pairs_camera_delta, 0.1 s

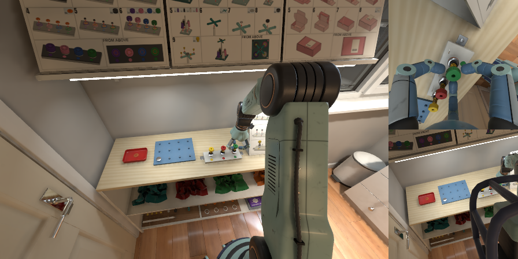R 235 100 783, 0 74 67, 4 67 -74, 33, tips 0 -25 133, 21 12 132, -21 12 133. Base. Head -25 42. Camera 666, 0 -74 -67

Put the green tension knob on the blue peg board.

position x=+0 y=+0 z=+0 rotation rx=+0.0 ry=-0.1 rz=-0.1 grip=-7 thumb thumb_x=+0 thumb_y=+6 thumb_z=+0 index index_x=-4 index_y=-3 index_z=+0 middle middle_x=+4 middle_y=-2 middle_z=+0 | base forward=+0 left=+0 turn_left=+0.0
